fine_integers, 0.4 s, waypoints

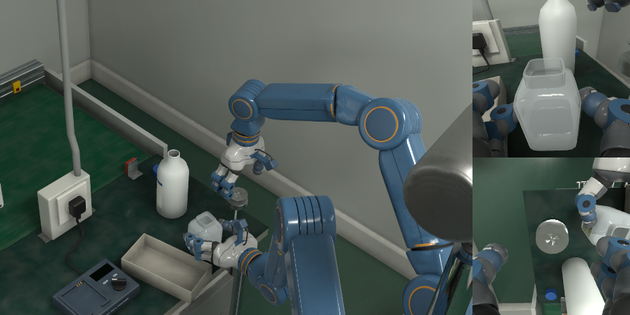R 558 -241 161, 0 0 -100, 8 100 0, 88, tips 0 -56 116, 15 54 118, -15 55 117. L 545 -138 67, 98 -13 -14, -14 -99 -3, 64, tips 0 36 115, 15 -60 117, -15 -41 117. Camera -183 787 1303, 45 -61 -65, -76 -65 8
55798,-24127,16130,1325,31356,-58,8777,0,-5602,11575,1546,5408,11757,-1499,5463,11745,54549,-13821,6738,23123,-1862,20157,6416,0,3623,11530,1529,-6011,11680,-1537,-4096,11739

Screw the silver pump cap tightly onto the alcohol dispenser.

55863,-24109,12424,1351,31363,-52,7348,0,-4806,11577,1546,4689,11753,-1499,4681,11742,54551,-13829,6602,23154,-1900,20136,4894,0,1997,11027,1529,-6038,11676,-1263,-1823,11039
